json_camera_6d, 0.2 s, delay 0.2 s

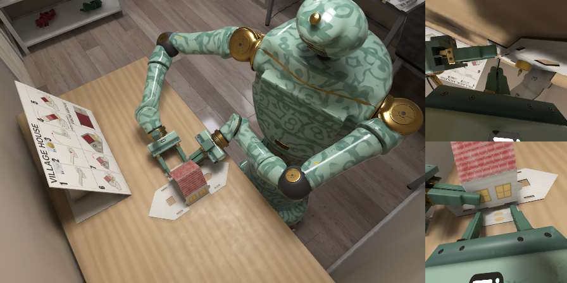R -124 92 1014, 50 86 7, -81 50 -31, 60. L -84 76 981, -79 61 7, 57 78 -26, 2. Base. Camera 931, 0 -52 -85
{"right": {"position": [-0.124, 0.092, 1.014], "rotation": [0.299, -0.095, -0.950, -0.811, 0.500, -0.305], "gripper": 0.060}, "left": {"position": [-0.084, 0.076, 0.981], "rotation": [0.208, 0.167, 0.964, 0.573, 0.778, -0.259], "gripper": 0.002}, "base": [0.000, 0.000, 0.000]}

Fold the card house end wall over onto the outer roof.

{"right": {"position": [-0.125, 0.095, 1.020], "rotation": [0.308, -0.084, -0.948, -0.811, 0.498, -0.308], "gripper": 0.060}, "left": {"position": [-0.081, 0.092, 0.993], "rotation": [0.305, 0.291, 0.907, 0.589, 0.690, -0.420], "gripper": 0.000}, "base": [0.000, 0.000, 0.000]}
